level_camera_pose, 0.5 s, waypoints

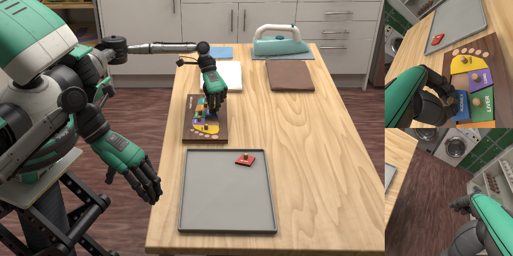R -143 614 732, 0 100 0, 92 0 -38, 96, tips 15 -12 123, 21 106 124, 4 106 125, -13 107 122, -28 104 102. L 52 848 1451, 2 100 -3, -37 3 93, 5, tips 15 -35 124, 25 -56 126, 6 -54 125, -10 -43 58, -22 -41 52. Base. Camera 899, -1 54 84, 100 3 0
R464654433500600500592500462096t500500500i500500500m500500500r500500500l500500500 L513712613502600497463503593005t500500500i500500500m500500500r500500500l500500500 B500500500

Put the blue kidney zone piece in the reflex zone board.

L513714613502600497463503593000t502493498i498507498m500503499l500500499
